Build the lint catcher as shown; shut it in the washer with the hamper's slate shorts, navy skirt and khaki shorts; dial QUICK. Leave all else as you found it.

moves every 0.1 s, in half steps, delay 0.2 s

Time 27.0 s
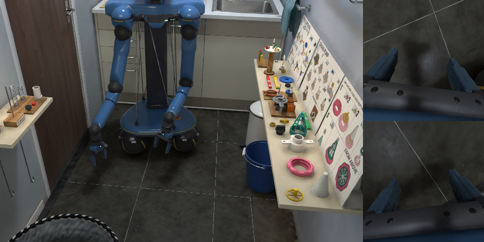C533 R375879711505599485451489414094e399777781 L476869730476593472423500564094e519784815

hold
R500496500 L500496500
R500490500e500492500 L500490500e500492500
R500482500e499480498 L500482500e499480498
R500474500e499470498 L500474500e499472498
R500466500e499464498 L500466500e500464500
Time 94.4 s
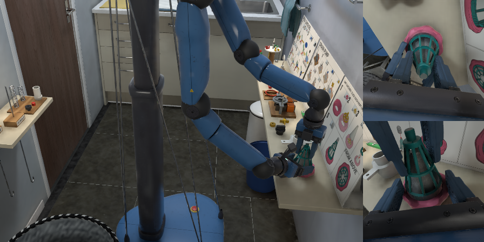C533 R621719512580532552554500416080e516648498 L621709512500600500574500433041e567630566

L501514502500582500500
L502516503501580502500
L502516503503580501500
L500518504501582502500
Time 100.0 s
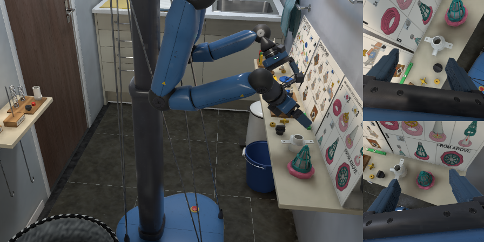C533 R602660500569568525534500406094e489644505 L614664571550574456414540470091e510647608

L497482537448428526500
L499490522470456516500
L500498507490486506500
R500500500
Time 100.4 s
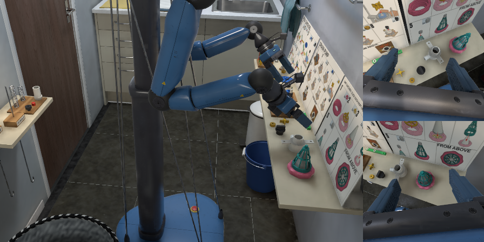C533 R602660500569568525534500406094e489644505 L613660579559568457440502420094e502645606

hold
hold
B500502500
B500505500
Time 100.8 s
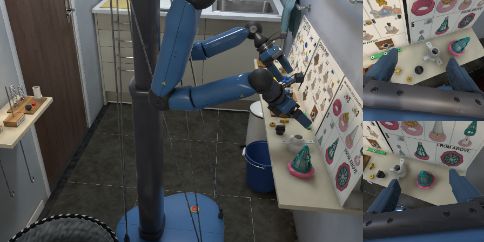C533 R602660500569568525534500406094e488644505 L613660579559568457442500419094e502645605

B500509500
B500513500
B500518500
B500521500
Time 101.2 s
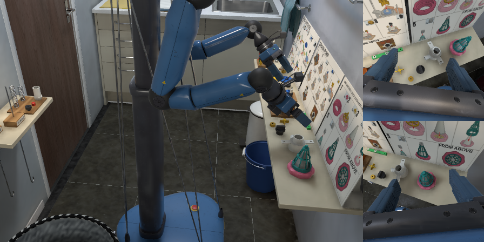C533 R602660502569568525534500406094e489644507 L613660582559568457442500419094e502645608

B500524500
B500528500
B500531500
B500534500
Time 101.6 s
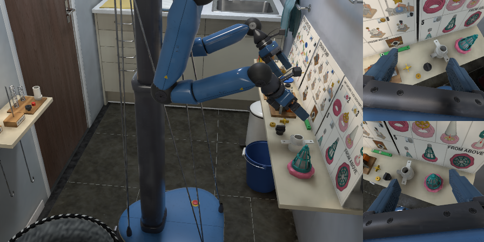C533 R604660512569568525534500406094e490644516 L615660592559568457442500419094e503645617

B500537500
B499540500
B499543501
B500546501
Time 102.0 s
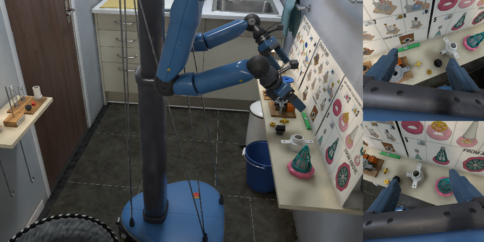C533 R606660528569568525534500406094e492644531 L617660607559568457442500419094e505645631

B500548500
B500550500
B500552500
B500554500
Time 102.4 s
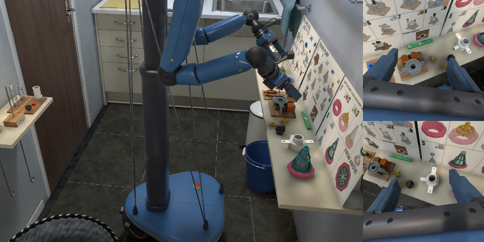C533 R608660549569568525534500406094e494644551 L619660628559568457442500419094e508645652

B500556500
B500556500
B500558500
B499559500
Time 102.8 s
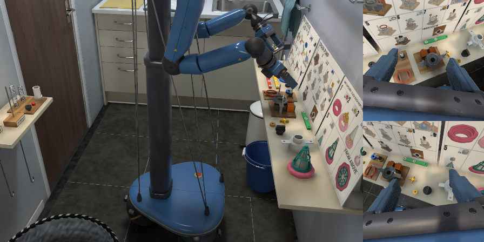C533 R611660573569568525534500406094e497644575 L622660652559568457442500419094e511645675

B499559500
B500559501
B500559501
B500558500
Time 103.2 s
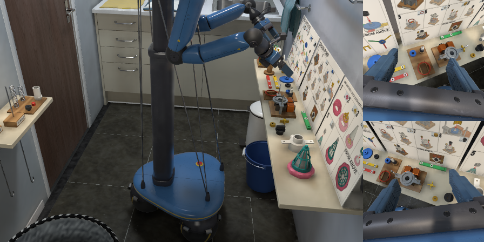C533 R615660599569568525534500406094e500644601 L625660679559568457442500419094e514645701

B500558500
B500558500
B499557500
B499555500
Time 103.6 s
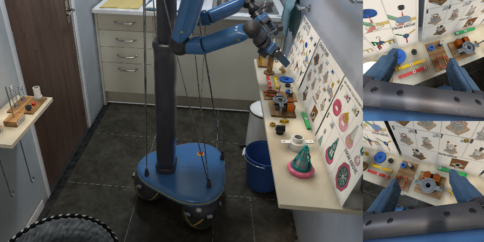C533 R618660625569568525535500406094e504644627 L629660705560568457442500419094e517645727

B500554500
B500552500
B500551501
B500548501
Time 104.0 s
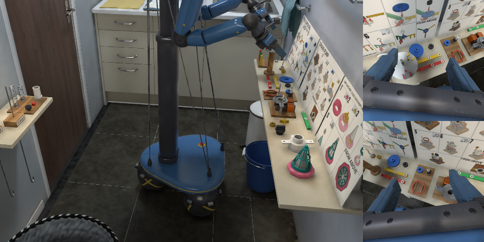C533 R621660650569568525535500406094e507644652 L631660729560568457442500419094e520645752

B500546500
B500543500
B500541500
B500538500
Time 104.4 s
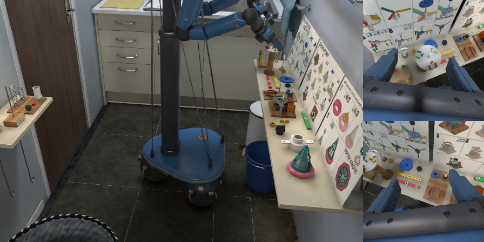C533 R624660671569568525535500406094e510644673 L634660751560568457442500418094e523645774

B499535500
B499531500
B500528500
B500524500
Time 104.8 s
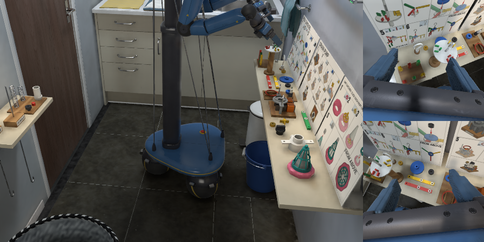C533 R626660687569568525535500406094e512644690 L636660767560568457442500418094e525645791

B500521500
B500518500
B500514500
B500510500
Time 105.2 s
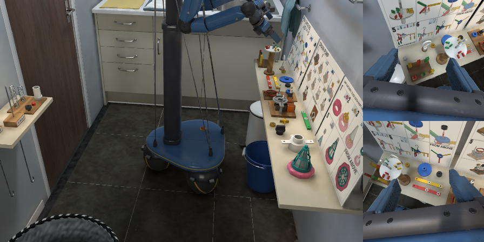C533 R627660698569568525535500406094e513644701 L637660777560568457442500418094e526645802

B500506500
hold
hold
hold
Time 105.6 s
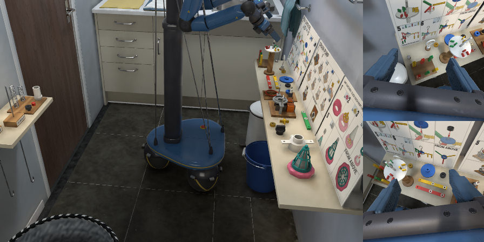C533 R627660702569568525535500406094e514644706 L638660781560568457442500418094e527645806

hold
hold
hold
L513516506500514500492
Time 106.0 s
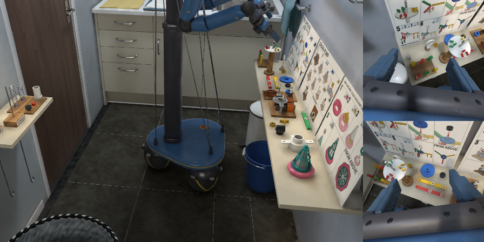C533 R627660701569568526535500406094e514644706 L638660781560568458442500418094e527645806

L526532507501528502484
L532538510501534502500
L532538510503534501477
L531538511502534499500
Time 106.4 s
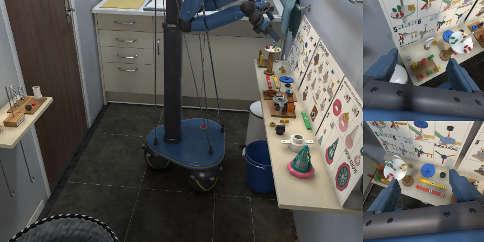C533 R627660701569568525535500406094e514644706 L641665782553569450431500427094e532646805

L529538512500534500481
L529536512501532502500
L529534512503532501492
L529536512503532501500
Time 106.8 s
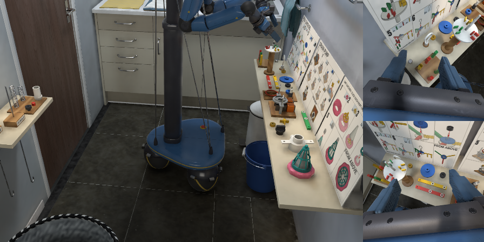C533 R627660701569568525535500406094e514644706 L648673785538569438415500448062e547648805

L529538512503532501493
L529538512501534502500
L527538513501534502492
L526540512503530501500
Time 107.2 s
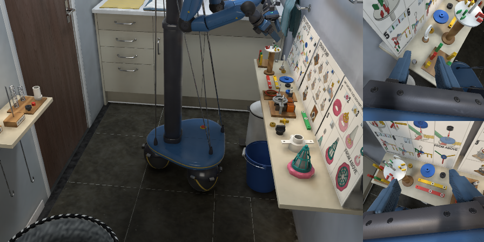C533 R627660701569568525535500406094e513644706 L654681787524570432405501468047e563648809

L524544508502526499500
L516556499502520499500
L511570491503512501500
L505580482501506502500
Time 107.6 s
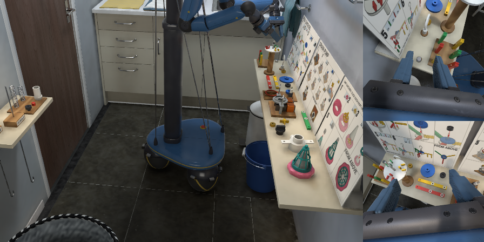C533 R627660701569568525535500406094e514644706 L661692789505570429400500493039e579644813

L503580479
L499552487
L498516497
hold
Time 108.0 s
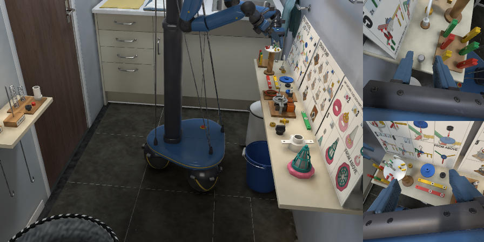C533 R627660701569568525535500406094e513644706 L662709785501570429400499498039e586641813

L500500500
L500500500
L501504497
L500524488
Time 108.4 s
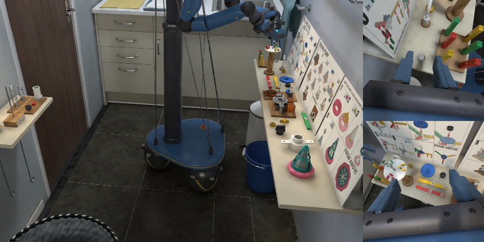C533 R627660701569568525535500406094e514644706 L662709785502571429400500497039e587641813

L501544478
L502548477
L502544477
L502538477
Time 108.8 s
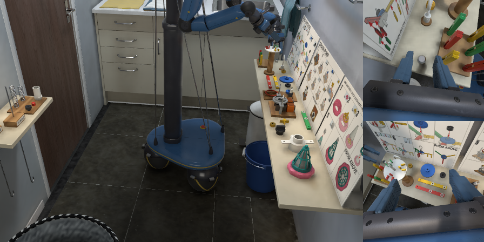C533 R627660701569568525535500406094e514644706 L662716782501570429400499497039e589640812

L500532481
L501518490
hold
hold
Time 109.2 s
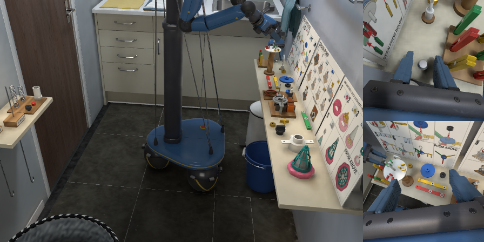C533 R627660701569568525535500406094e514644706 L662724778501570429400499497039e595637812

L498498501502500499461
hold
L500500500
hold
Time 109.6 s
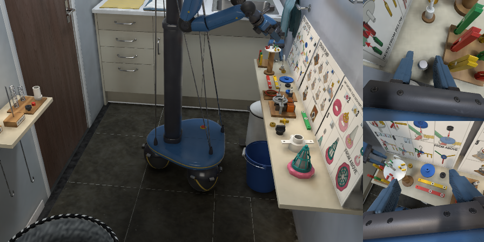C533 R627660701569568525535500406094e514644706 L662724778502571430400500497039e595637811

hold
hold
hold
hold
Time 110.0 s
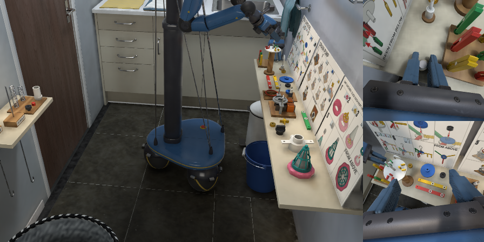C533 R627660701569568525535500406094e514644706 L662724778502571430400500497019e595637811

L500494500
L500462500
L499428498
L497414499
L497412499497500499500
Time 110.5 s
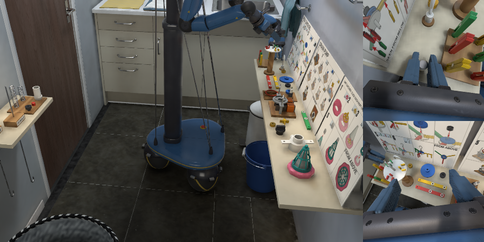C533 R627660701568568525535500406094e514644706 L662719778502571430400500497019e592639811

L497412499
L499412498498500501500
L495418496498496501500
L487422491498490501500
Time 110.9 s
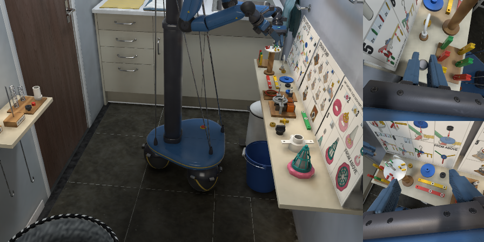C533 R627660701569568525535500406094e514644706 L662699778503571430400501497019e583643810

L476428489498482501500
L469434484500474500500
L462442481500468500500
L461444480497464499500
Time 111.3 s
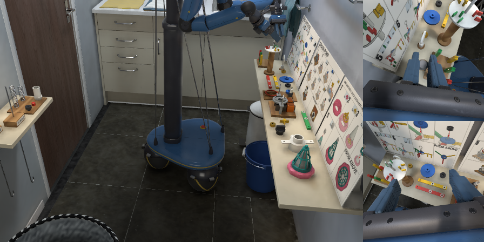C533 R627660701569568525535500406094e514644706 L659683776510571430401500486019e575645809

L459444481497464499500
L459444481500464500500
L459446481500464500500
L463450483499466498500
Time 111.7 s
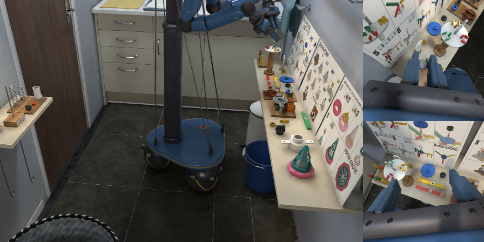C533 R627660701569568525535500406094e514644706 L651672772526571434407501463019e558648807

L476470489497480499500
L492490495498494501500
hold
hold
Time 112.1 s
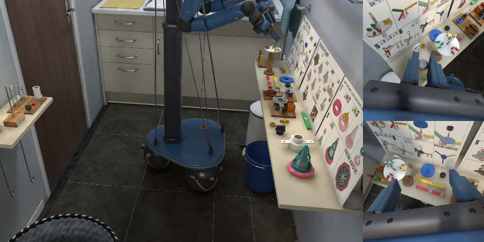C533 R627660701569568525535500406094e514644706 L643661769541570442418501443019e544648807

hold
B500498500
B500494500
B500490500
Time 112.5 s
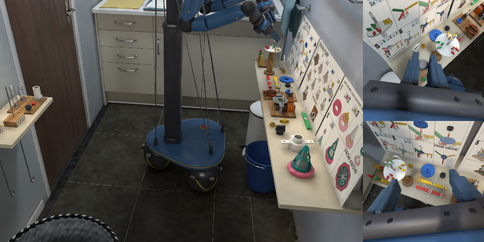C533 R627660701569568525535500406094e514644706 L644662769541571442418500443019e545648807

B500487500
B500483500
B500479500
B500475500
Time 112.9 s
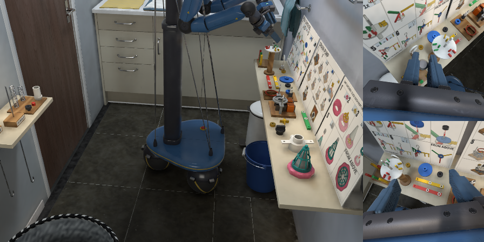C533 R627660697569568525535500406094e513644702 L643662764541570442418500443019e544648803

B500471501
B501468501
B501465500
B500462500
